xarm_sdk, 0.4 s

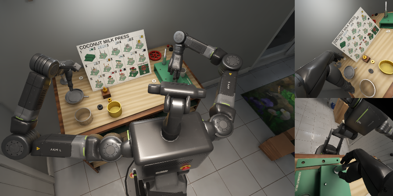R 445 -181 149, 0 0 -100, -92 39 0, 24, tips 15 27 125, 24 67 126, 6 66 125, -10 40 66, -21 40 59. L 372 369 320, 0 0 -100, -98 18 0, 96, tips 15 12 123, 21 -106 124, 4 -106 125, -13 -107 122, -28 -104 102. Base. Camera -229 138 977, 54 -12 -83, -19 -98 1
right.set_servo_cartesian([445.2, -180.9, 149.0, 179.9, 0.1, -113.2])
right.set_gripper_position(214)
right.move_thumb(14.7, 27.1, 124.6)
right.move_index(24.1, 66.5, 125.8)
right.move_middle(6.4, 65.9, 125.1)
right.move_ring(-9.6, 40.0, 66.0)
right.move_little(-20.9, 39.5, 59.4)
left.set_servo_cartesian([371.7, 369.1, 319.7, 179.8, 0.2, -100.2])
left.set_gripper_position(850)
left.move_thumb(15.0, 12.0, 123.1)
left.move_index(21.1, -105.7, 124.2)
left.move_middle(4.0, -106.2, 125.3)
left.move_ring(-12.5, -106.9, 121.5)
left.move_little(-28.1, -104.4, 102.2)
base.move(0.0, 0.0, 0.0)

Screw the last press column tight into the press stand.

right.set_servo_cartesian([445.7, -181.5, 149.0, 180.3, 0.3, -115.1])
right.set_gripper_position(133)
right.move_thumb(14.7, 32.6, 124.6)
right.move_index(24.1, 60.5, 125.8)
right.move_middle(6.4, 61.4, 125.1)
right.move_ring(-9.8, 40.6, 65.6)
right.move_little(-20.7, 39.5, 59.4)
left.set_servo_cartesian([371.8, 368.9, 320.0, 179.8, 0.2, -100.2])
base.move(0.0, -0.1, 0.0)
